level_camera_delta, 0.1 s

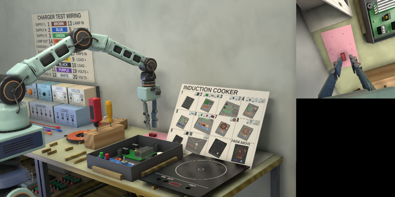R -22 537 1907, -1 100 -1, -71 -1 -70, 30. Base. Camera 613, -1 21 98, 100 7 0

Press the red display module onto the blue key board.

R505514509501501499500
